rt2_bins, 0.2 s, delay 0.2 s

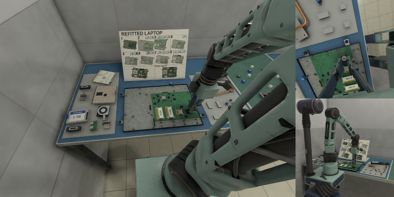R 301 -123 906, 0 2 -100, -100 1 0, 18. Base. Head -6 52. Camera -6 127 1398, 61 -6 -79, -10 -99 0

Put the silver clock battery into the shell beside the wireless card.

0 128 129 125 128 128 128 232 128 128 128 128 128
